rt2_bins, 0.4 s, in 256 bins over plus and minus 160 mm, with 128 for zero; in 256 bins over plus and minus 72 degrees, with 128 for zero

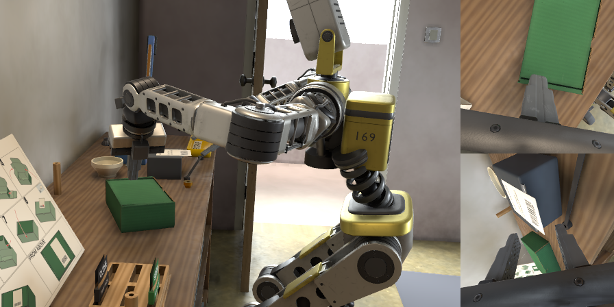R 418 -148 803, 59 63 -50, -49 -21 -85, 46. L 408 322 845, 26 -34 -90, -78 -62 0, 0. Base. Camera -104 1348 1203, 27 -93 -26, -96 -29 5

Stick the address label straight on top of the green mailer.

0 128 128 126 128 128 129 148 128 128 128 128 128 128 254 128 128 128
